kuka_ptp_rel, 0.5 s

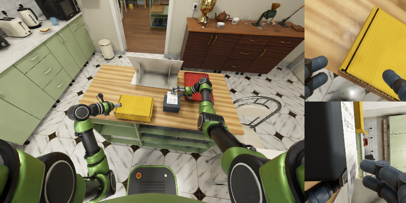R joints 15 40 48 42 -99 -103, 667 -160 76, -2 99 -11, 0 11 99, 14, tips 0 -16 145, 12 14 147, -12 16 146. L joints 20 -4 138 52 -98 101, 483 248 144, 52 -1 -85, 26 -95 17, 69, tips 0 44 145, 12 -43 146, -12 -42 146. Torso joints 590. Base. Head 0 54. Camera 107 0 745, 58 0 -81, 0 -100 0

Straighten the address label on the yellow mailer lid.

R: GRIP(0.0)
R: SET_thumb({thumb_x 0.0, thumb_y 8.1, thumb_z 0.0})
R: SET_index({index_x 0.0, index_y -7.9, index_z 0.1})
R: SET_middle({middle_x 0.0, middle_y -6.4, middle_z 0.1})
